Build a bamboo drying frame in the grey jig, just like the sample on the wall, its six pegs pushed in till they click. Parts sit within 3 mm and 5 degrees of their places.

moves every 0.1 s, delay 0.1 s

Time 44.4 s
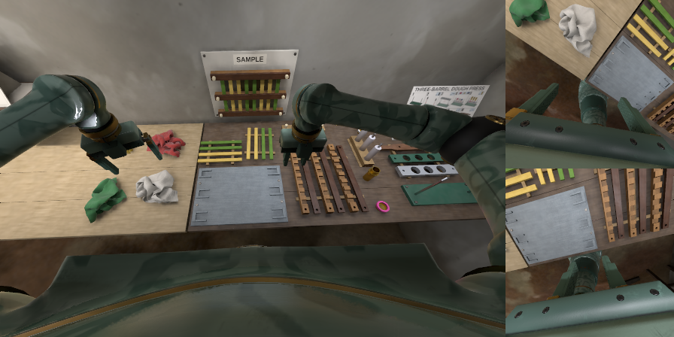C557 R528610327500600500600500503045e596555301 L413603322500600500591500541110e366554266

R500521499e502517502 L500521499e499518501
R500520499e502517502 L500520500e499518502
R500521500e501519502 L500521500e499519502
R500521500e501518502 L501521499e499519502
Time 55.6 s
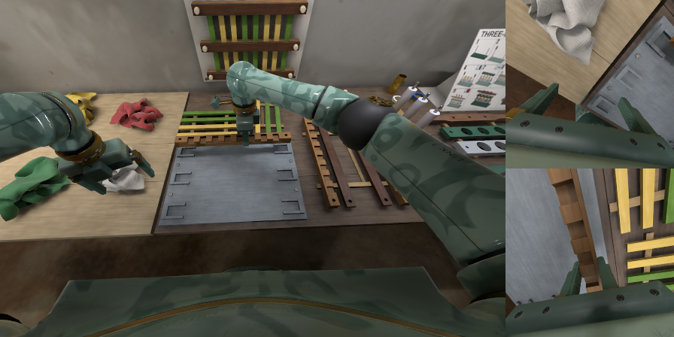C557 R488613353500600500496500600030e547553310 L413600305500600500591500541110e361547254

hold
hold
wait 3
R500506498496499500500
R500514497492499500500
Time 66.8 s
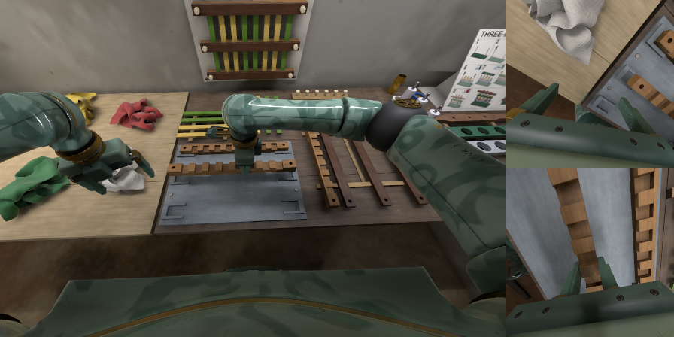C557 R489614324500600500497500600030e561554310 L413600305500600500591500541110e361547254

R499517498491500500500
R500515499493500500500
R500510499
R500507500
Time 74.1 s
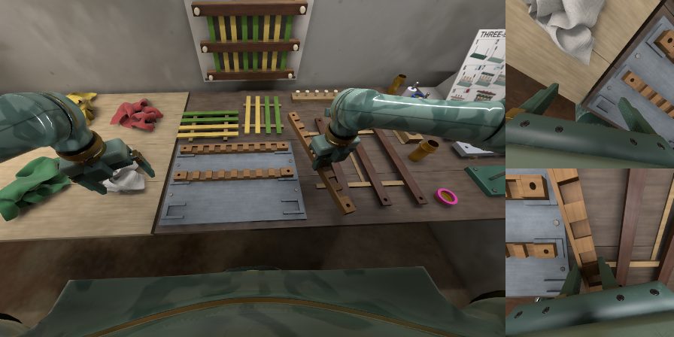C557 R547610322501600501595499531030e611543289 L413600306500600500591500541110e361547254

R466500463499472500500
R463500469499472500500
R460499474500472500500
R458499478500472501500
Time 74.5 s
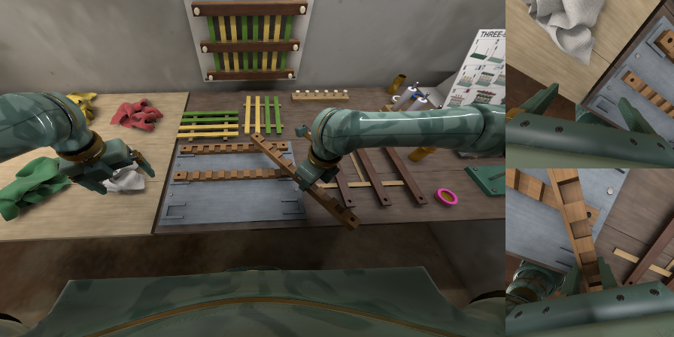C557 R533610307501600500573499568030e603545295 L413600306500600500591500541110e361547254

R456499482500472501500
R454499485500473501500
R452499489500473500500e452509518
R452499492500473500500
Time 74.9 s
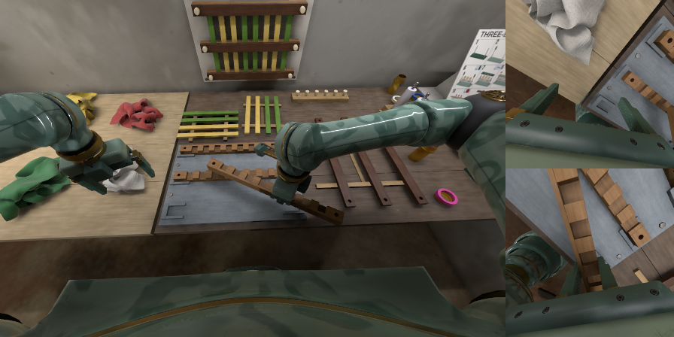C557 R514610298501600500539499592030e585547305 L413600306500600500591500541110e361547254

R457500495500477501500
R463501496500481501500
R474505498500487501500
R484509499500492501500
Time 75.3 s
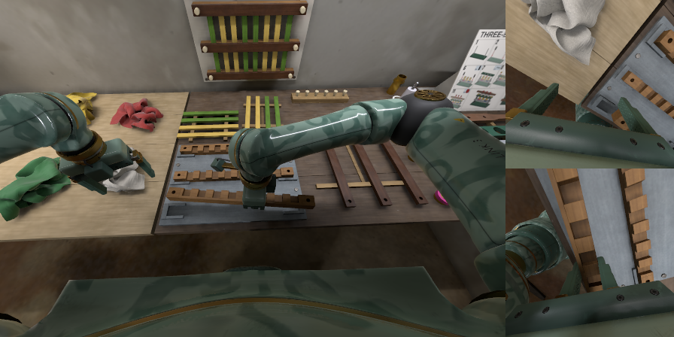C557 R495611296501600500504500600030e566551310 L413600306500600500591500541110e361547254

R493508500
R499505500501499501500
hold
hold
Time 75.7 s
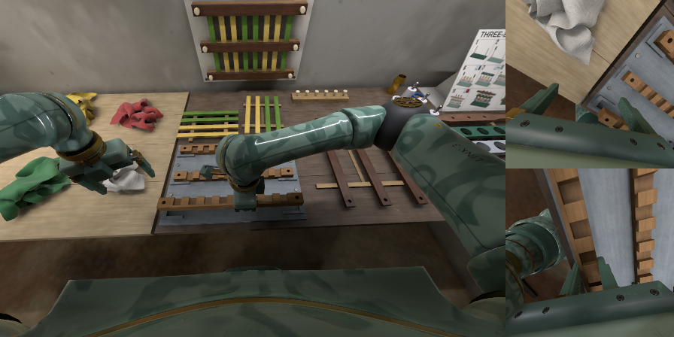C557 R491614296500600501496499600030e562554310 L413600306500600500591500541110e361547254

R500499500
hold
hold
R499506500504500501500
R499514501509500501500
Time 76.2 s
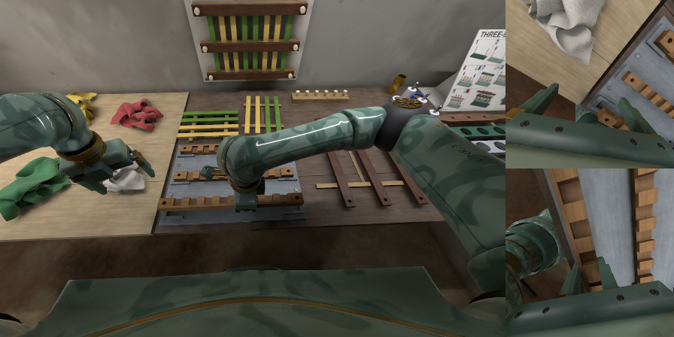C557 R491615296500600502496498600030e562554310 L413600306500600500591500541110e361547254

R499517500510500501500
R500515499508500501500
R500511499e499512497
R500507500501500500500
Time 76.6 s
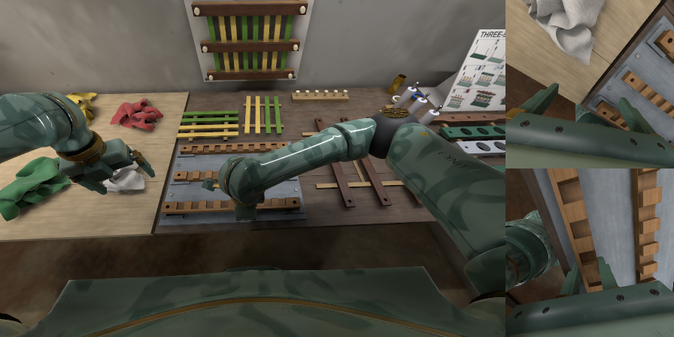C557 R491622296499599514496486599030e561558309 L413600306500600500591500541110e361547254

R501504500
hold
R502500499
R503500500500500499500
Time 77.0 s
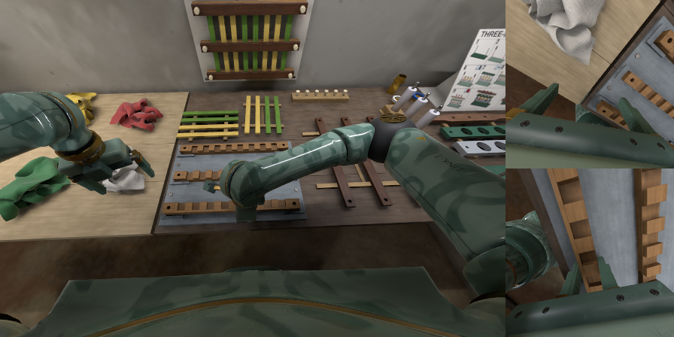C557 R491623296498599514497486599030e561561308 L413600306500600500591500541110e361547254

R503500499
R502500498
R501499497499500500500
R501500497498500500500
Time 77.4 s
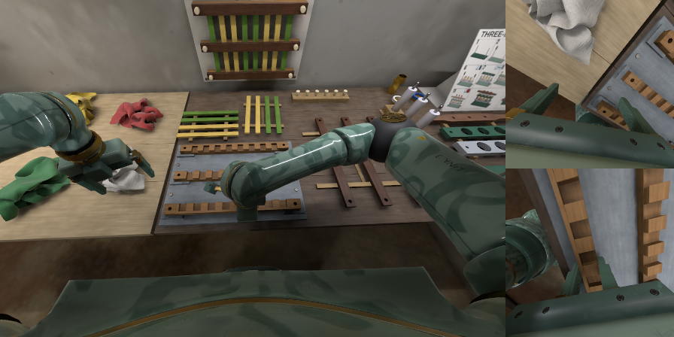C557 R491623295499599514496486599030e561560308 L413600305500600500591500541110e361547254

R500501498495500500500
R500503499492500500500
R500504499491500500500
R500503499493501500500
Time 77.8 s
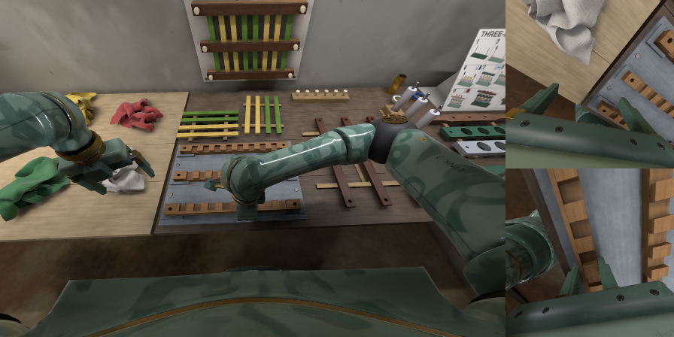C557 R491624295500600506496494600030e562561307 L413600305500600500591500541110e361547254

R500502499496501500500
hold
hold
R500500499500501501514
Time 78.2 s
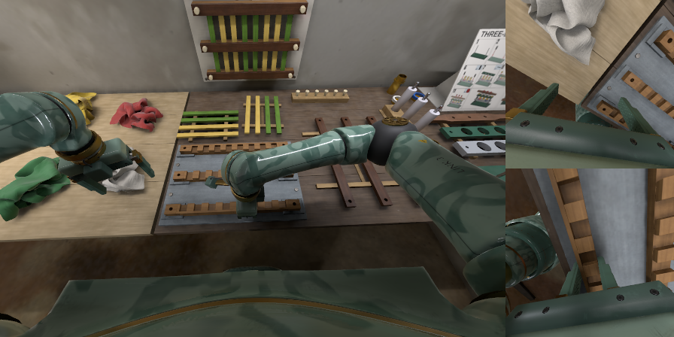C557 R491625295500600501496499600030e562562307 L413600305500600500591500541110e361547254

hold
hold
R500499500500500500500
R500498500
R500492500
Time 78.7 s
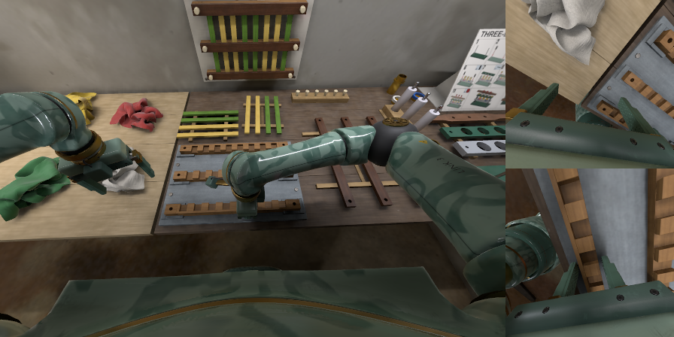C557 R491625295499600500497500600044e563562307 L413600305500600500591500541110e361547254

R501484500
R500474500
R500467500500500500494
R500470499
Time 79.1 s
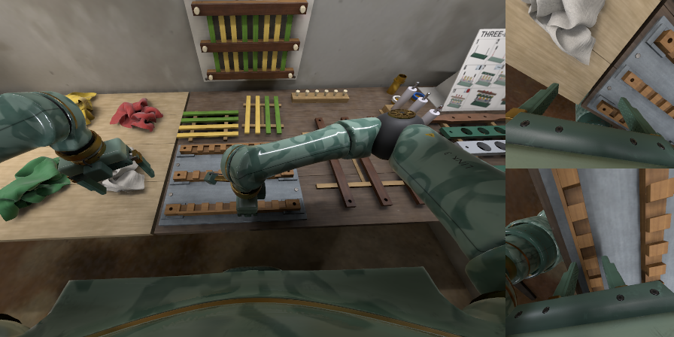C557 R491619295499600500497499600044e563557309 L413600305500600500591500541110e361547254

R500478499500500500496
R500488500
R500494500
hold
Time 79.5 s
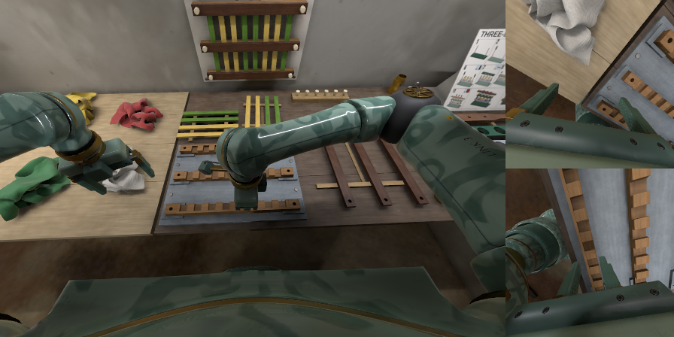C557 R491609295499600501496499600035e563549311 L413600306500600500591500541110e361547254

hold
hold
B501500501
B503502503
B507504507
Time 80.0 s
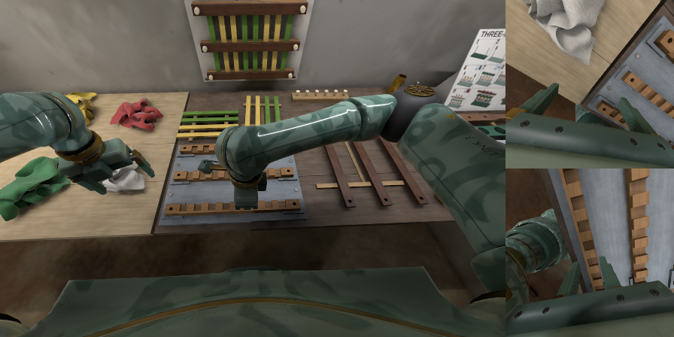C557 R491608295499600500496499600035e562549311 L413600305500600500591500541110e361547254

B512506511
B515507514
B518509517
B521511520
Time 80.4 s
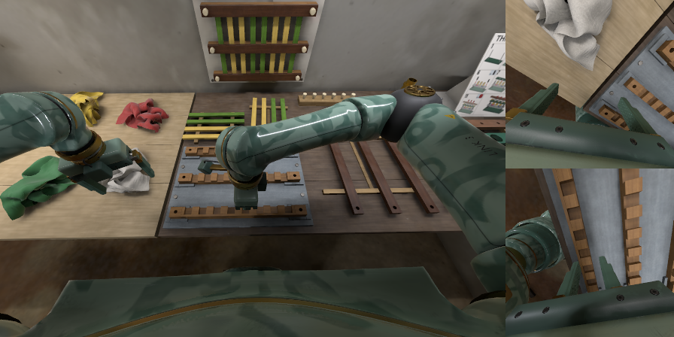C557 R491609295499600500496499600035e563549311 L413600305500600500591500541110e361547254

B524513522
B525513524
B526514525
B527514526
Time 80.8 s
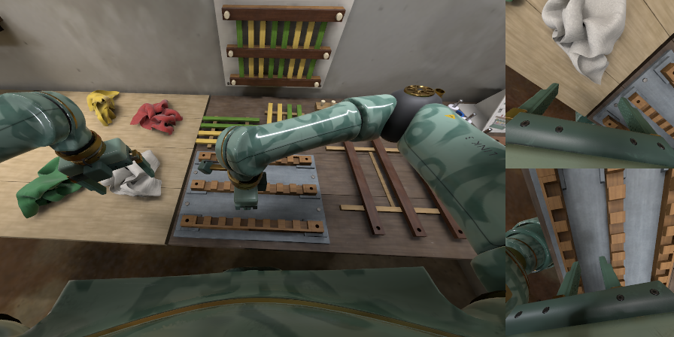C557 R491609295499600500496500600035e563549311 L413600305500600500591500541110e361547254

B527514526
B526514525
B525513524
B524512522
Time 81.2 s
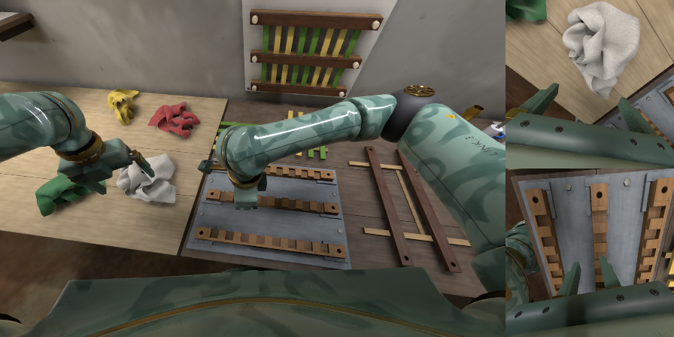C557 R491609295499600500496500600035e562549311 L413600305500600500591500541110e361547254

B521511520
B519510518
B516508515
B512506511
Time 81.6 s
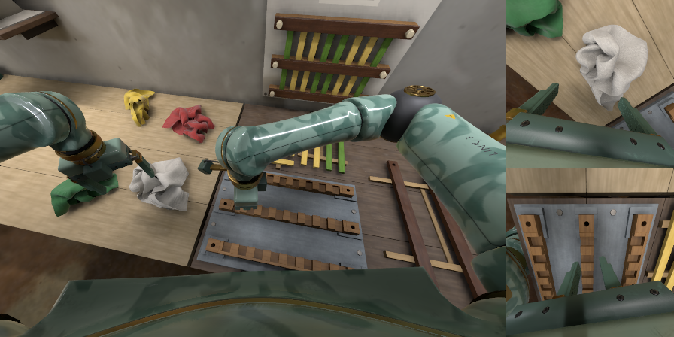C557 R491609295499600500496500600035e563549311 L413600305500600500591500541110e361547254

B508504508
R501499499
hold
hold
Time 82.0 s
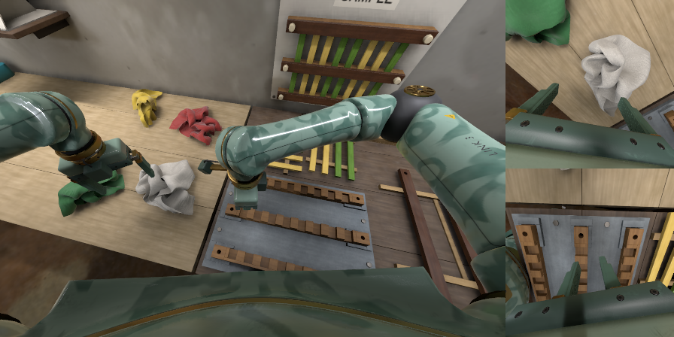C557 R491609295500600500496500600035e563549311 L413600305500600500591500541110e361547254

hold
hold
R504500507500501500500
R509500516500502500500
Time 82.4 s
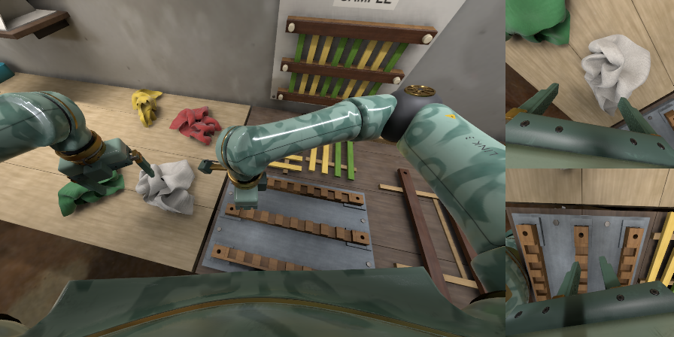C557 R491608295499600500496500600035e563549311 L413600305500600500591500541110e361547254

R517501530500504500500
R523502543500505500500
R527503552500506500500
R530503555500507500500
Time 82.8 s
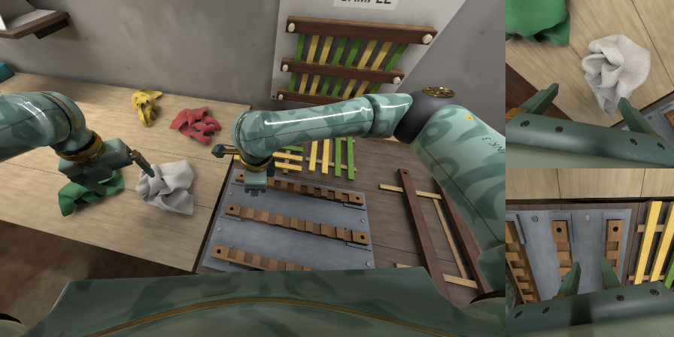C557 R498609308499600500502500600035e571549310 L413600305500600500591500541110e361547254

R530503555501507500500e519505494
R530503556501507500500e513506495
R529502555501507500500
R529502554501506500500
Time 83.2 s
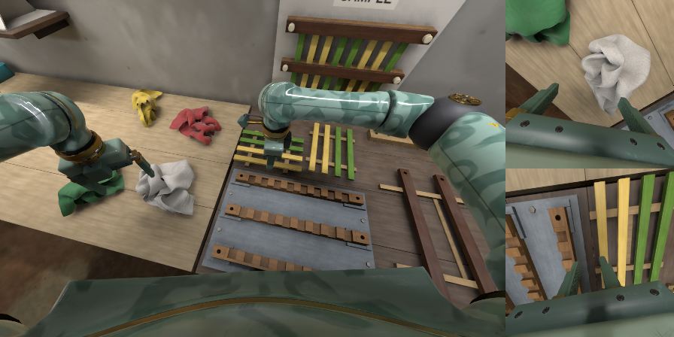C557 R510610332499600500512500599035e579551307 L413600305500600500591500541110e361547254

R525503547501506499500
R520504539501505499500
R514507527501503500500
R509510517501502500500
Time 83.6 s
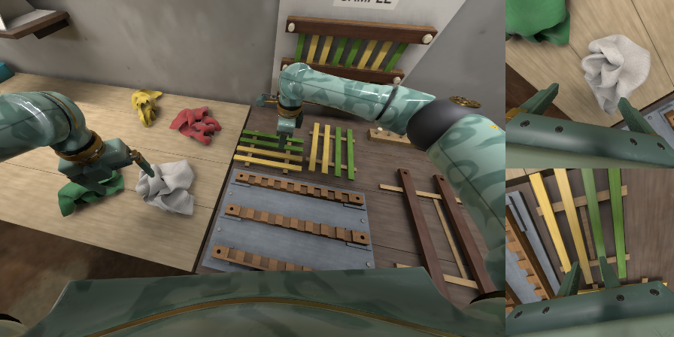C557 R521612352500600500521500598035e578552307 L413600305500600500591500541110e361547254

R503509507
R500505502
hold
hold
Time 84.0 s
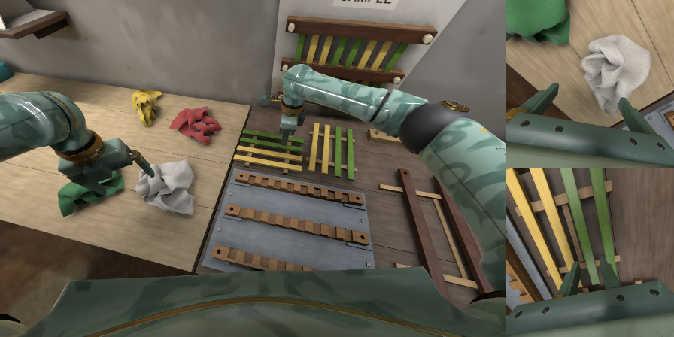C557 R524616357500600500522500598035e577554307 L413600305500600500591500541110e361547254

hold
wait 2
R499508499
R498517498
R498522498
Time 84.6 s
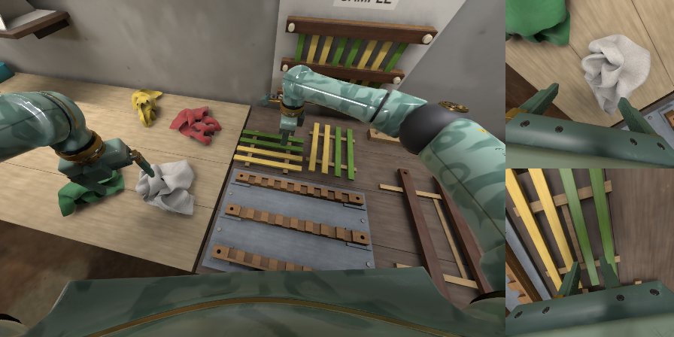C557 R524617357500600501522499597035e577554307 L413600305500600500591500541110e361547254

R499520499
R500514499
R500507499
hold
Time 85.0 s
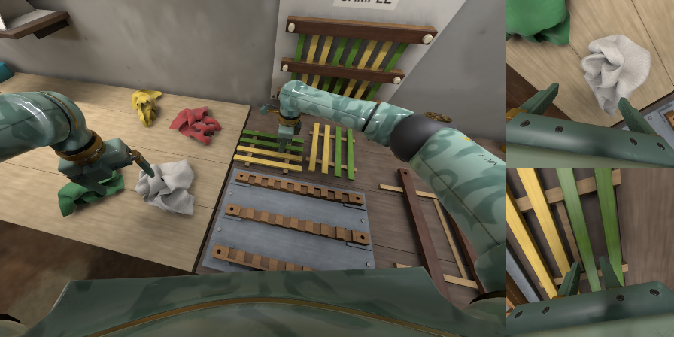C557 R523625357500600501522499597035e575559306 L413600305500600500591500541110e361547254

hold
R500500500500500500465
hold
hold
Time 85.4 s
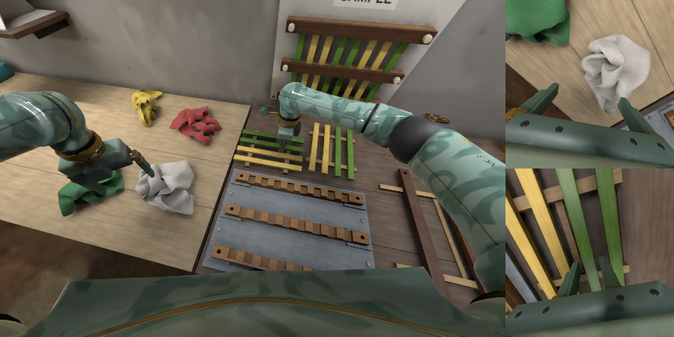C557 R523626357500600501522499597034e575559306 L413600305500600500591500541110e361547254

hold
hold
hold
R500491499
R499480498500499500500
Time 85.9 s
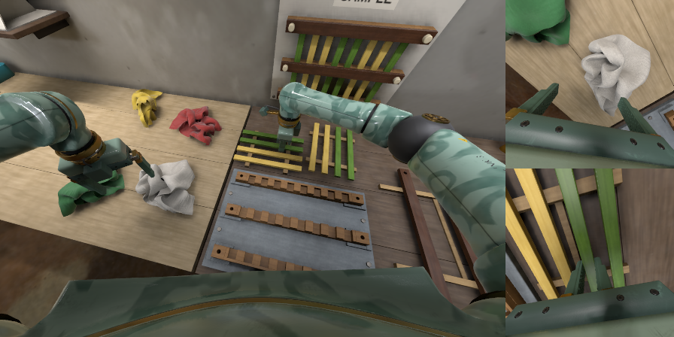C557 R523626357500600501522499597019e575559306 L413600305500600500591500541110e361547254

R495467492500494500500
R489461482500486500500
R482473468500475500500
R475489457499465500500
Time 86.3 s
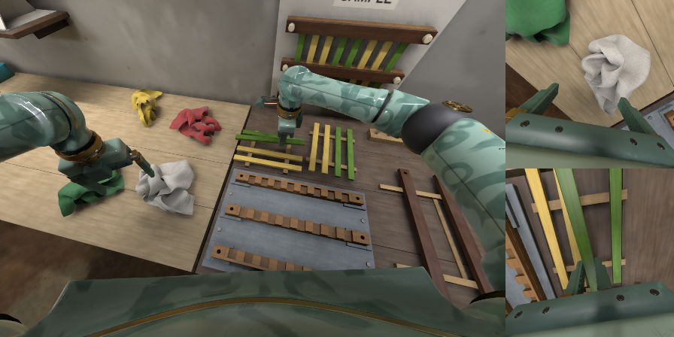C557 R521614353500600501512499599019e578553307 L413600305500600500591500541110e361547254

R472498453499461500500
R471501452499460500500
R471502451499460500500
R471502451500461500500
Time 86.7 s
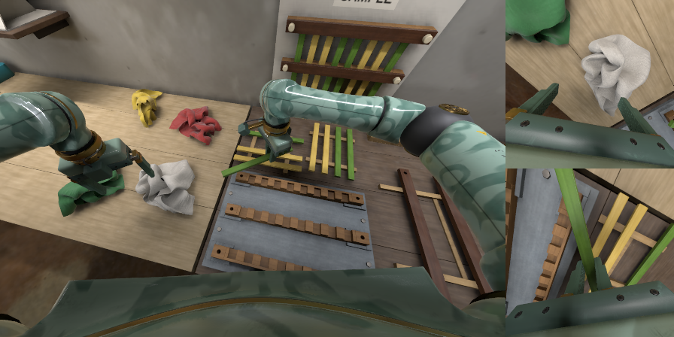C557 R508612331499600501452499588019e578555306 L413600305500600500591500541110e361547254

R472501452500461500500
R472500453499462500500
R475501459499467500500
R479502465500472500500
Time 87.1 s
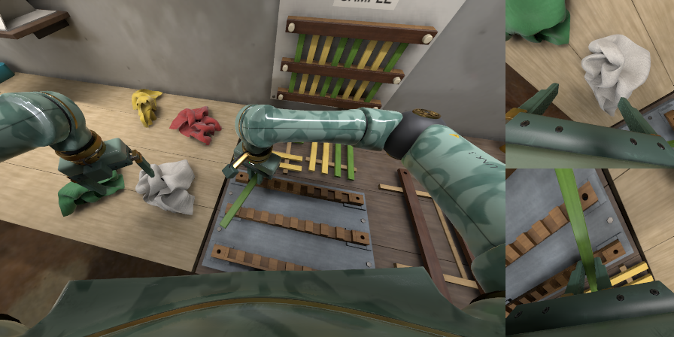C557 R496612311499600500412499547019e571558307 L413600305500600500591500541110e361547254

R486506476500480500500
R492511485500488500500
R497510493499495500500e497513496
R499505498
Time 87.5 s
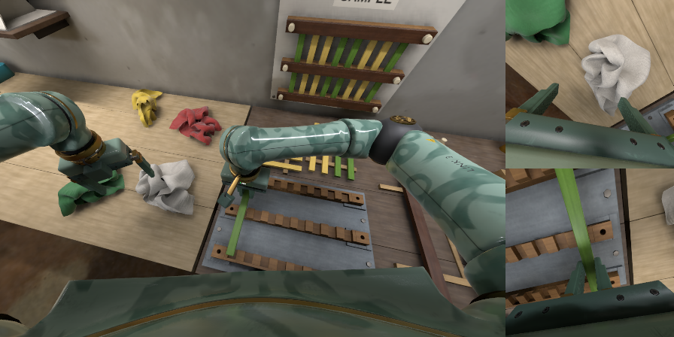C557 R491616302500600500403500523019e564562307 L413600305500600500591500541110e361547254

hold
R500500500
hold
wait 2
R500503499501500507500
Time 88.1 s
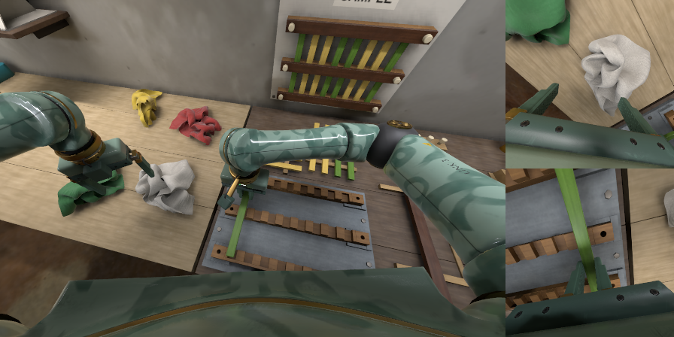C557 R490616302499600499403500523019e563564306 L413600305500600500591500541110e361547254

R500507498502500513500
R501507499502500513500
R501505500501500509500
R500503501501500504500
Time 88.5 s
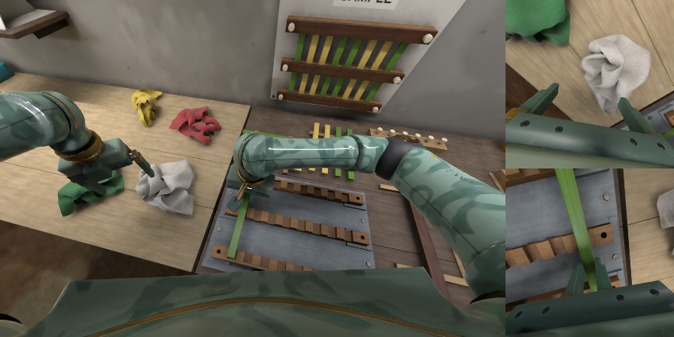C557 R490619302485599501404486522019e571570302 L413600305500600500591500541110e361547254

hold
R500501500501500500500
R501501500501500500500
R502501499
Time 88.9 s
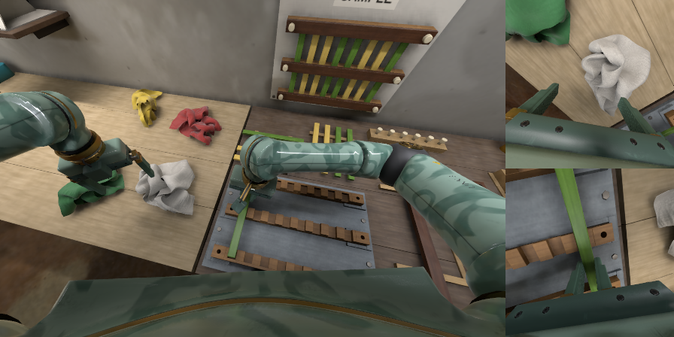C557 R490620302482598503404482522019e573573301 L413600305500600500591500541110e361547254

R503500499500501498500
R502502499499501493500
R502504499498501488500
R501505499498500488500
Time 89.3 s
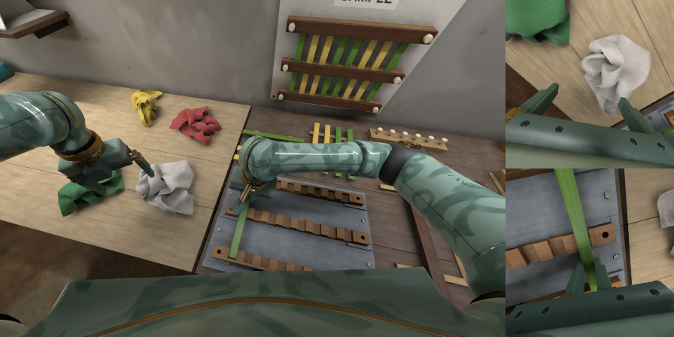C557 R491620302486599503404486522019e571571301 L413600305500600500591500541110e361547254

R501506500498500492500
R501503500499500496500
hold
hold
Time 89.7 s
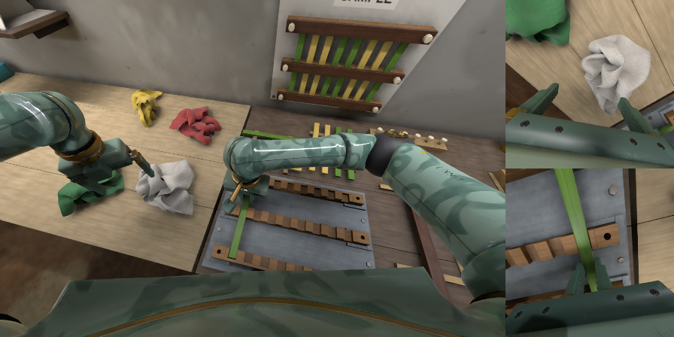C557 R491622302499600500403499522019e564568304 L413600305500600500591500541110e361547254

R501500500500500500513
hold
hold
hold
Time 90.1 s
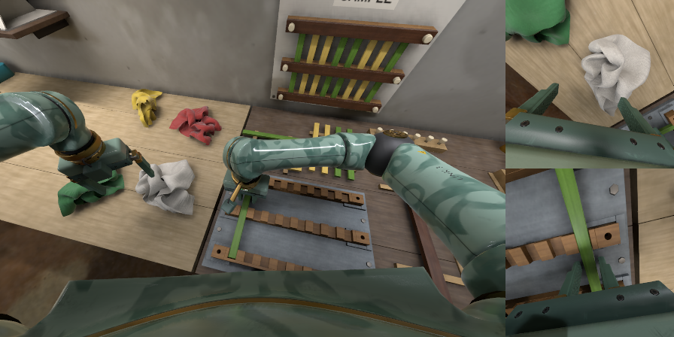C557 R491622302499600499403499522032e564568304 L413600305500600500591500541110e361547254

R500498500
R500492499
R501484500500502500500
R506477507500510500500
